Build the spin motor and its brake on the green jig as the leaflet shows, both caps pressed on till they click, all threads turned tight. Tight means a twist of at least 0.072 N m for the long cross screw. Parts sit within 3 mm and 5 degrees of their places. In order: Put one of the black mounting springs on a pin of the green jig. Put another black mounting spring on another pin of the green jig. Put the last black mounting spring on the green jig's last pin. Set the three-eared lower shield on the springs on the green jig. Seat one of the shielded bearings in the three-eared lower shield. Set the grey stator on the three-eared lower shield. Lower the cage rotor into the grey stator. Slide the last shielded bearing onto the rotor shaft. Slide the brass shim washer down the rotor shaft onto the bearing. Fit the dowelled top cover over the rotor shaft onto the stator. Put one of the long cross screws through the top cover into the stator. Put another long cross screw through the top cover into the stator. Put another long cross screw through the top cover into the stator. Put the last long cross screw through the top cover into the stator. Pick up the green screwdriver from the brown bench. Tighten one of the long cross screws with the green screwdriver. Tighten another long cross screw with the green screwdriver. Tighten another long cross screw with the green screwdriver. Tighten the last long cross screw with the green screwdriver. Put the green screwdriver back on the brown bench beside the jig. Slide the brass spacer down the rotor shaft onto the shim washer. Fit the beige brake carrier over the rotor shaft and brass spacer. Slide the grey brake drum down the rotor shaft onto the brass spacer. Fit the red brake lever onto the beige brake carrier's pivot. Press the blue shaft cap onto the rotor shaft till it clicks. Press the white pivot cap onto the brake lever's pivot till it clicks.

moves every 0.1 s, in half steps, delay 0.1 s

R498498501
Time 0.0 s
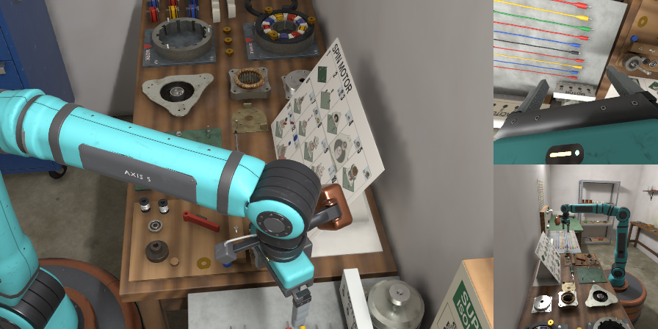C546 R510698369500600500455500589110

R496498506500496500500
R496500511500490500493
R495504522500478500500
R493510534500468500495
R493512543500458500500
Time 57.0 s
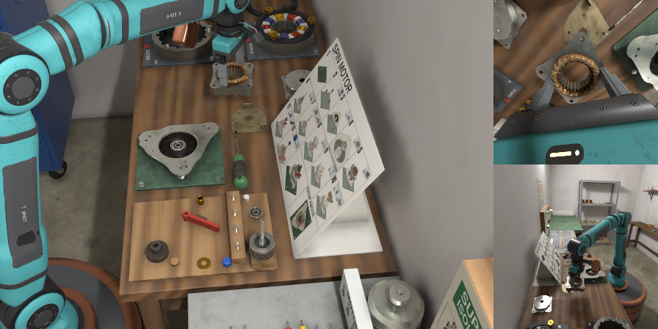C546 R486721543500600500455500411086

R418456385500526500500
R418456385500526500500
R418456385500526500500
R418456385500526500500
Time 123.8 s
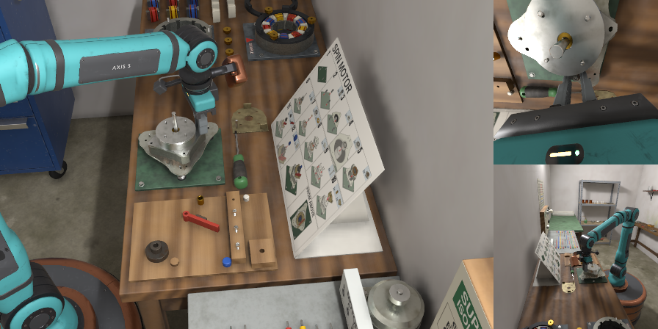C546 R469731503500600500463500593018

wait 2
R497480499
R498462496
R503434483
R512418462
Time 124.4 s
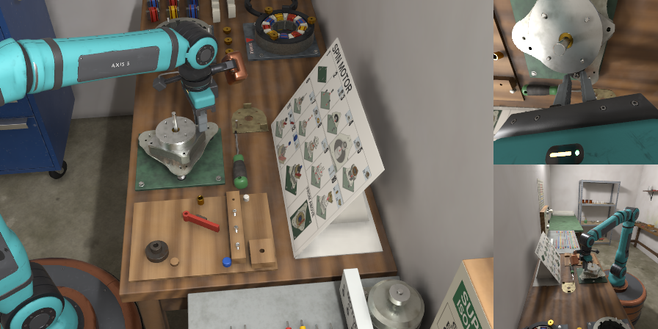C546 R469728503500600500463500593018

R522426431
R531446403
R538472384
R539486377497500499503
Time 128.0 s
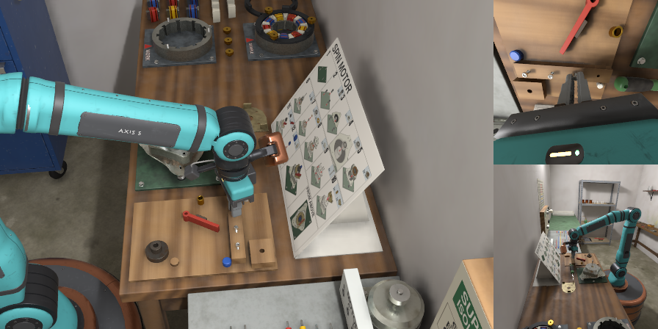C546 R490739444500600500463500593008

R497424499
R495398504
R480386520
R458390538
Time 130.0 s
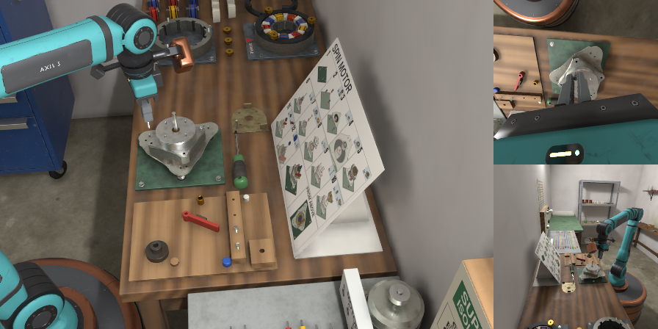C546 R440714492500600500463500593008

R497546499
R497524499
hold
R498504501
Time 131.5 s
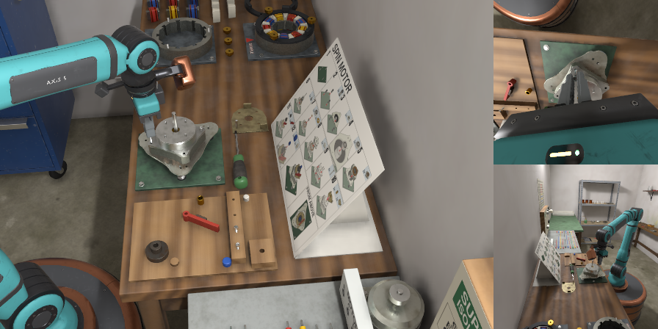C546 R440724492500600500463500593008

R497512499
R499512498
R499512498
R499512498
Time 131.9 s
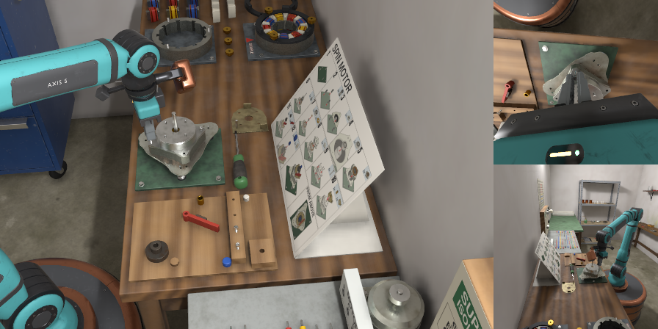C546 R440726492500600500463500593008

R499512498
R499514498
R497514499
R497512499
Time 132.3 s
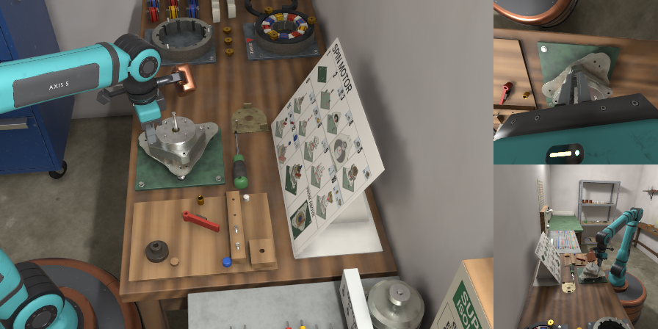C546 R440729492500600500463500593008

R497510499
R499508498
hold
R499498498
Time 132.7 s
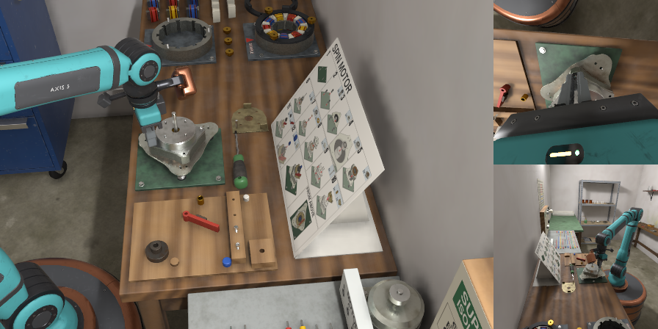C546 R440731492500600500463500593008

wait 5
R499498498500500500510
hold
hold
hold
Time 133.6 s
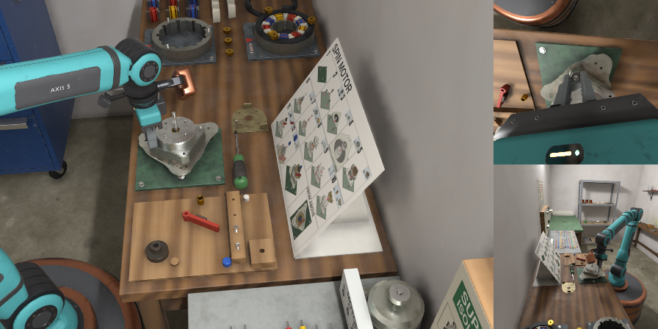C546 R440731492500600500463500593018

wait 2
R498478501
R501456497
R513428481500498500500
R530414460500496500500
R554424434500492500500
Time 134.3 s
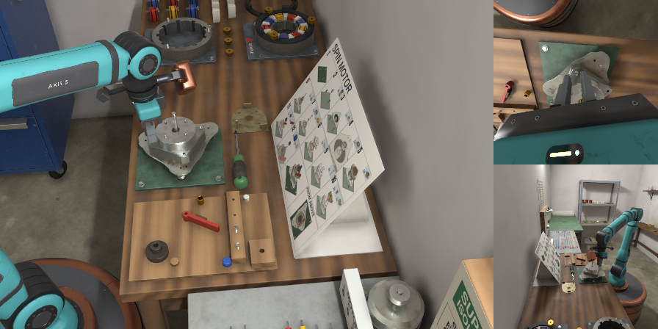C546 R441725491500600500463500593018

R571446414500490500500
R582470400500488500500
R588480393499486498503
R589486390497486499500
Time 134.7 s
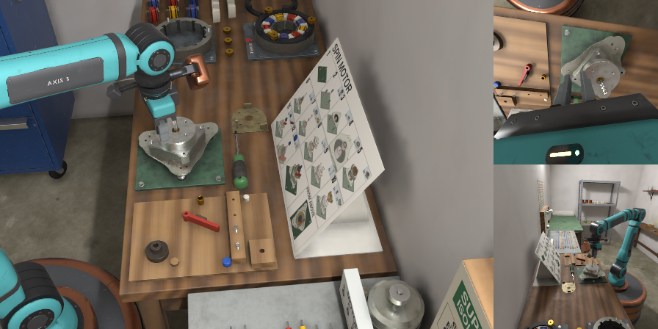C546 R452715478499600501458499591018

R589488390497486499500
R589490390497486499500
R589490390497486499500
R589490390497486499500
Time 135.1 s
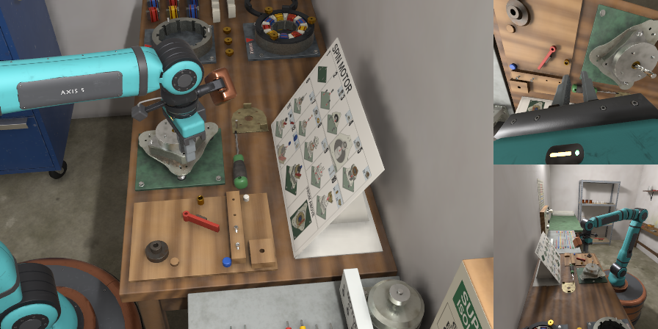C546 R467713461499600501451499587021

R589492390499486498500
R584510395499488498500
R578536404497488499500
R560574427497492499500
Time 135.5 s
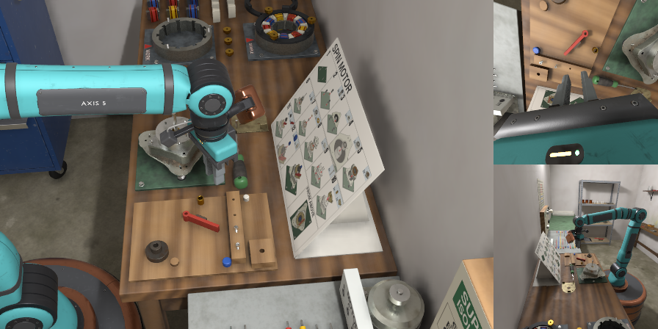C546 R483712443500600501444499583021

R538600452497494499500
R517600475
R504580489
R501550497
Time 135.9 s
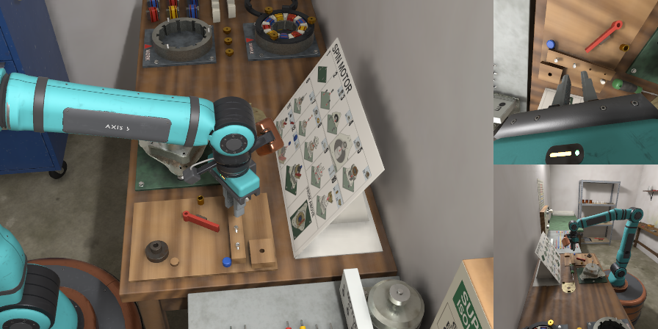C546 R491726433499600500441499580021

R498526501
R498510501
hold
hold
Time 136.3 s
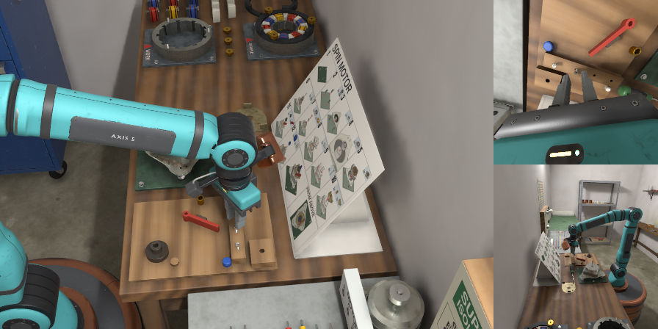C546 R491733432500600500440500580021

R498510501
R498520501
R498530501
R497530499
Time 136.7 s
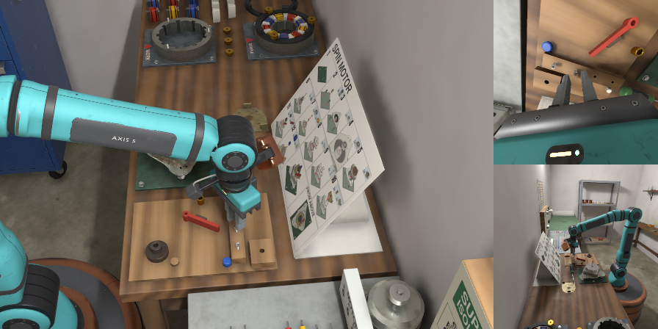C546 R491735433500600500440500580021

R497522499
hold
R498502501
hold
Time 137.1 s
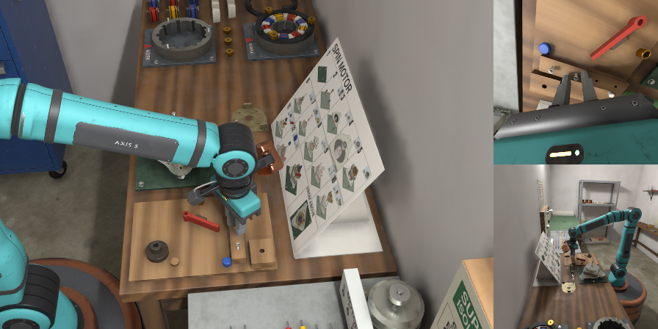C546 R491739432500600500440500580021

R498498501500500500479
hold
hold
hold
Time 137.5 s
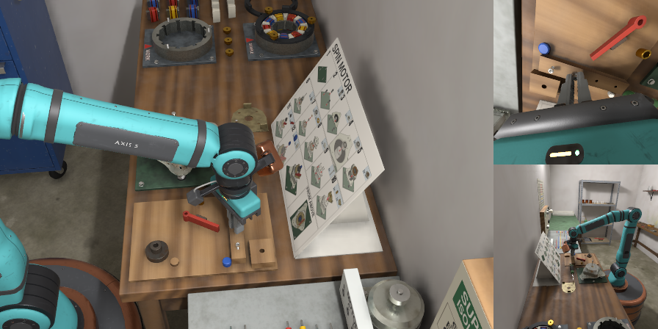C546 R491739433500600500440500580008

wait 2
R497480499
R498456501
R496418502
R494392507500496500500
R484382527500486500500
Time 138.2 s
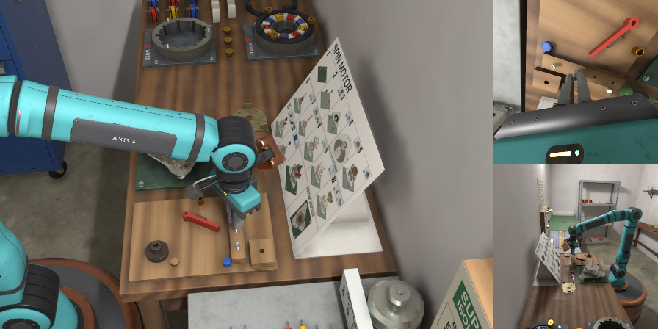C546 R491733433500600500440500580008

R471390552500476500500
R458416578500464500500
R451438592500458500500
R448456600501454502500
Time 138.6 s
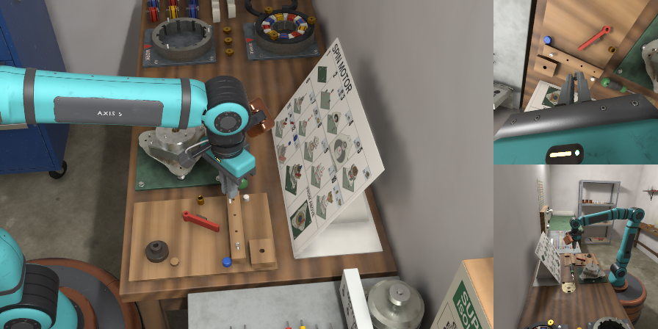C546 R487715440500600499431501573008

R447464602501452502500
R444468601503452501500
R443468602503452501500
R444468601503452501500
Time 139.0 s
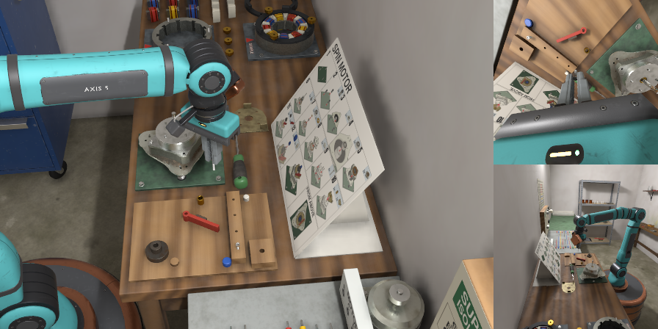C546 R479708457500600499414501551008

R445468603501452502500
R445468603501452502500
R445466603503452501500
R444468601503452501500
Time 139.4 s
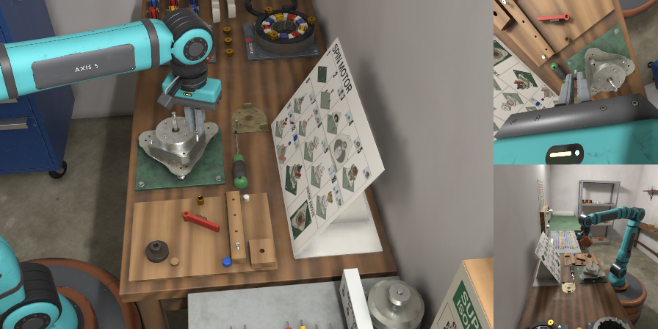C546 R469702474500600499403500525008

R445468603503452501500
R445468603500452500500
R445470603501452502500
R445478603501452502500
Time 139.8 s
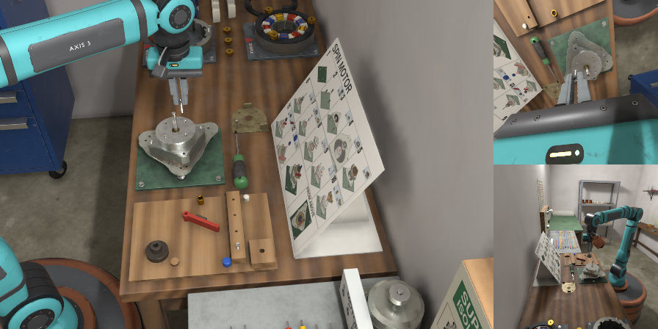C546 R460697491500600499400500497008

R447494598501454502500
R458538582501462502500
R468582560503470501500
R481616535
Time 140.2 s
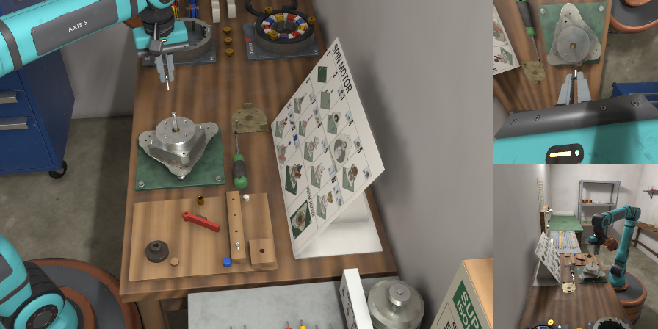C546 R451696507500600499404500471008

R489626516
R495608504
R497580499500498500500
R497548499
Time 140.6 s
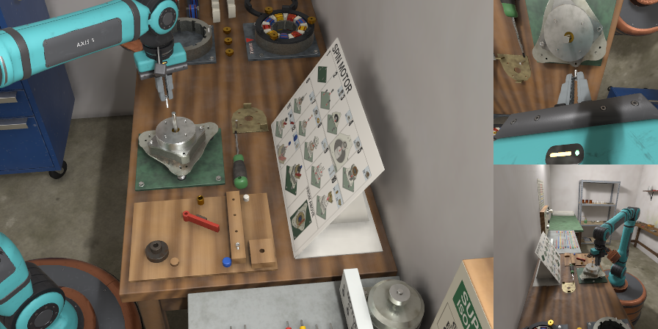C546 R449716512500600500407500464008

R497524499
R499510498
hold
hold
